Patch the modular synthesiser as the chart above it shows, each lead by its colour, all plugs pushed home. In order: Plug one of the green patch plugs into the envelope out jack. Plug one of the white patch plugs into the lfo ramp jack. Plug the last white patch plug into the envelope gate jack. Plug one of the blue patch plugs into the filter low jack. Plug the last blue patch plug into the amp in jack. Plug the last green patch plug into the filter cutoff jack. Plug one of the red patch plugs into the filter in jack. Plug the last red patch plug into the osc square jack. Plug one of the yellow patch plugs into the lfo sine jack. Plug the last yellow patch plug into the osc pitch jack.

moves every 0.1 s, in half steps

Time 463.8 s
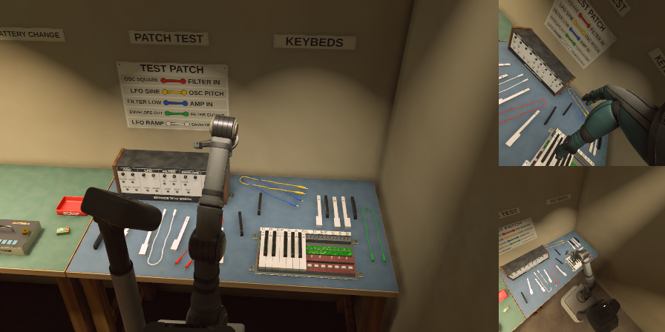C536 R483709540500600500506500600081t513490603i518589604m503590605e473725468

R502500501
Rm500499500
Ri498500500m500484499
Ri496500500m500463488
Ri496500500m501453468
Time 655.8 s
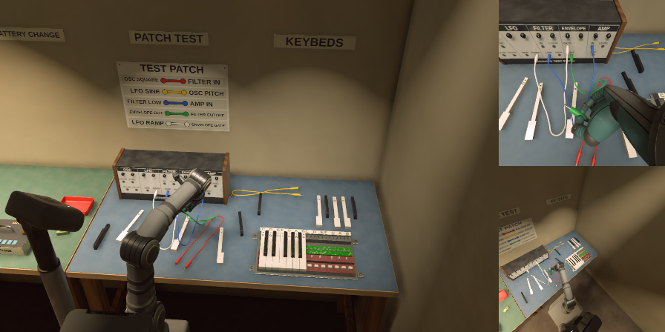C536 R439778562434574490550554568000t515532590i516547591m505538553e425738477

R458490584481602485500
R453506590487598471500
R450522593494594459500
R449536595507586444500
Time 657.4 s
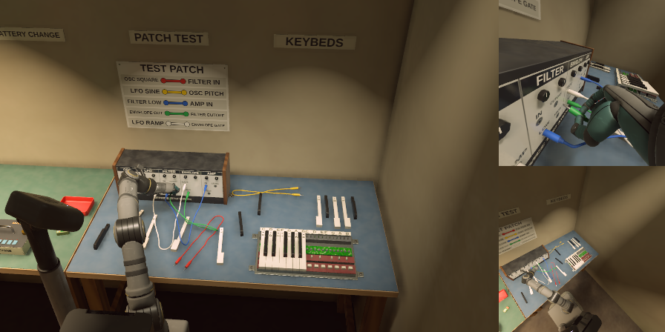C536 R423795609513583554599491490000t515531590i516546591m505538551e410752508

hold
hold
Rm500500501
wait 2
R504504508
R506508518
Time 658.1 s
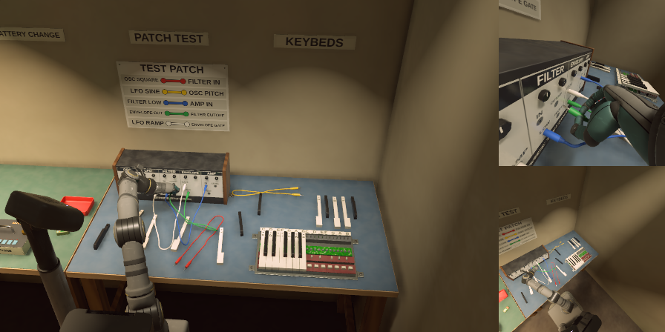C536 R423795609513583554599491490000t515530590i516546591m505538552e410752508

R506508521
R505504517
R502498510
R501498506
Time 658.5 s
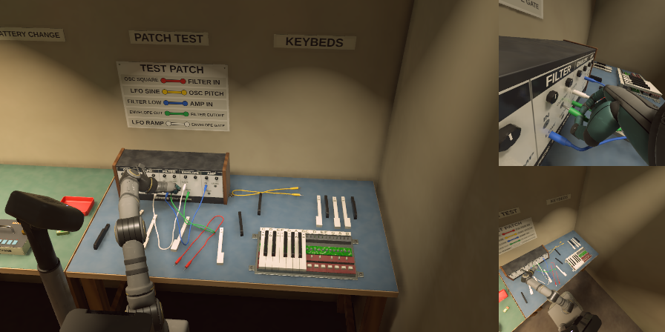C536 R424796612513583554599491490000t515530590i516546591m505538552e409754511

R502498504
hold
hold
hold
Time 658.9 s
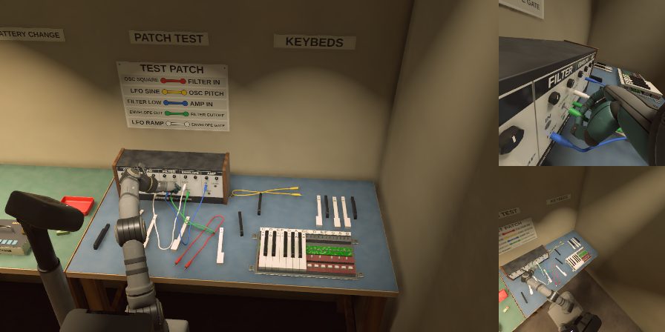C536 R424796613513583554599491490000t515530590i516546591m505538552e409754511

hold
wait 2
R502496501
R502492501
R502490501
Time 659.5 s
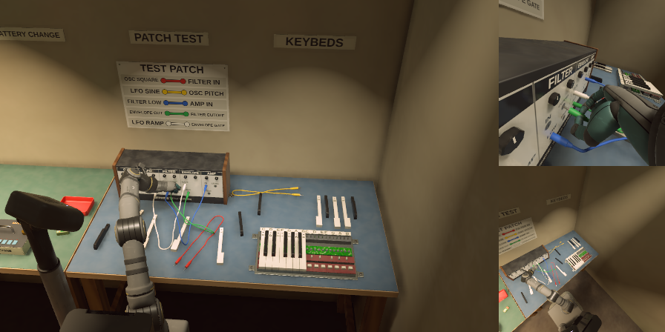C536 R424795613513583554599491490000t515530590i516546591m505538552e409754511

R500490503
R502492504
R502496507
R501498508t503515492i503485489m500500501
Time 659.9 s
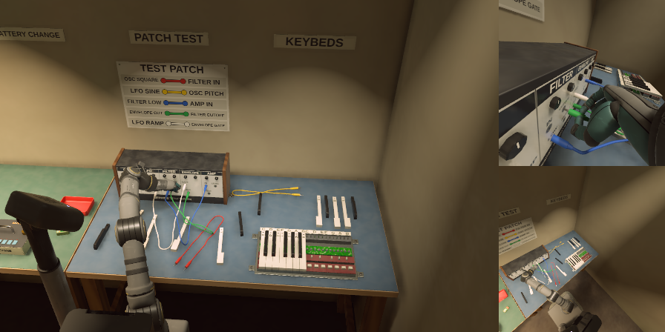C536 R424794613513583554599491490000t515530590i516547592m505538552e409755512

R500500510t504518490i504482487
R500500513t504520487i505480484
R500500516t505523485i506478481
R500500516t505525482i506476478
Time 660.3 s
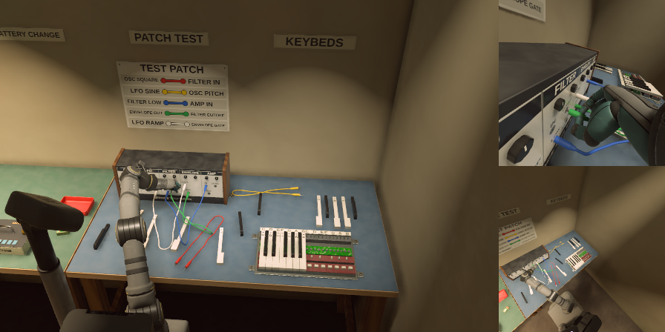C536 R424794614513583554599491490000t515531590i515547592m505538553e409756513

R501500518t505527479i507475475
R499500520
R499500517t506526479
R499500514
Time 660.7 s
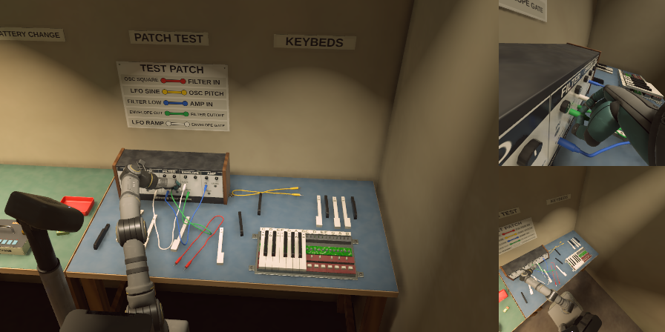C536 R424794616513583554599491490000t514532590i515548592m505538553e409758515

R500500513
hold
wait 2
R499500504t503515491i504484490
R500500497t500499500i500499500
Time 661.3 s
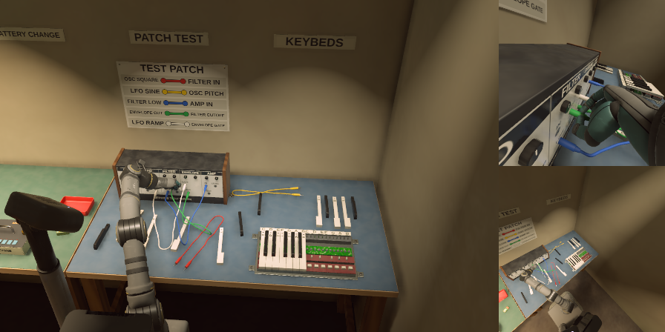C536 R424794616513583554599491490000t513532590i515548592m505538553e409758515

R498500496i500501500
R499500494t500498500i500502500
R498484483t500498500
R498466465499498502500t500497500i500502500
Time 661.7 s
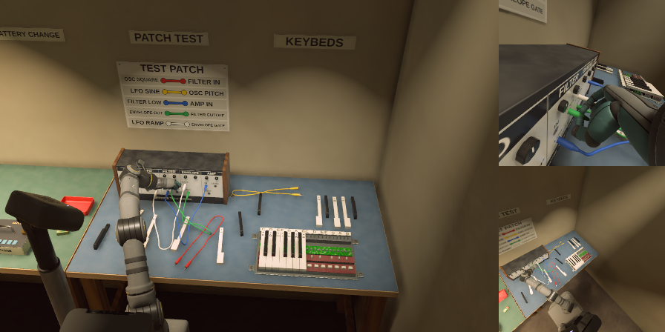C536 R423793615513583554599491490002t513529590i515551593m505538553e409756513

R508452437486488511500t500493500i499506499m500499504
R521450417470474524500t501494500m500500505
R539462408454458538500m500500505
R546476406451446548500i500501500m500500505
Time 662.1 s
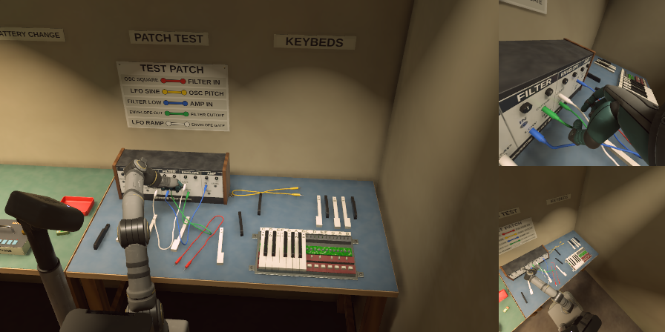C536 R426786601494591540600504506011t514524590i514556592m505538558e414747503

R550488409456436552500m500499504
R550494409464428554500m500499504
R549496411476422552500
R546496411487416551500
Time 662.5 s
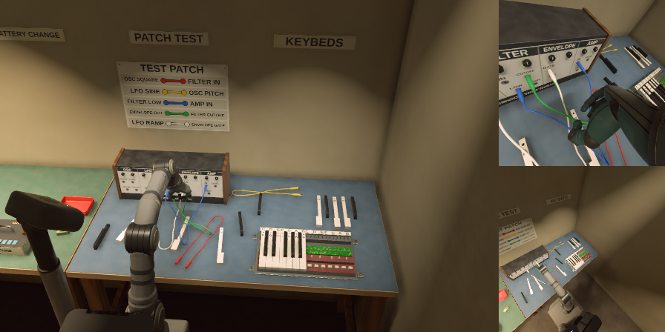C536 R433785585456589511584536539011t514523590i514556592m505537562e423741491

R541496412499412543500
R535496412509408536500
R529498413518406525500
R527500416523406519500
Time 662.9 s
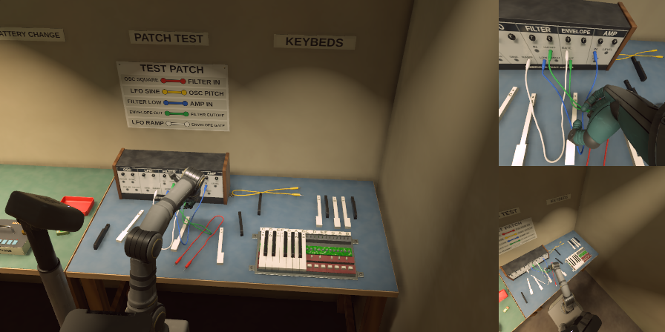C536 R438785570440579488546547576011t514523590i514556592m505537562e426739483

R527508419526406513500
R526518423526404509500
R528528427526404506500
R528536430526402506500
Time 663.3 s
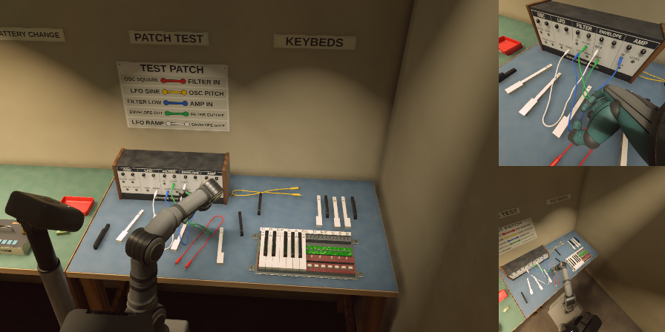C536 R442787558446579471504537593011t514523590i514556592m505537562e428739480

R531542433524404509500
R533546434526404513500
R534552435525408520500
R533556437525414526500
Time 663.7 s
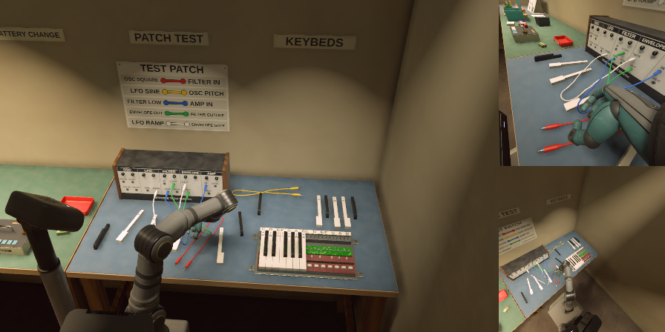C536 R449795545462581456447519582011t514523590i514556592m505537562e433741485

R530560444522426530500
R524562455518438532500
R515558471511458524500
R509548486506474515500
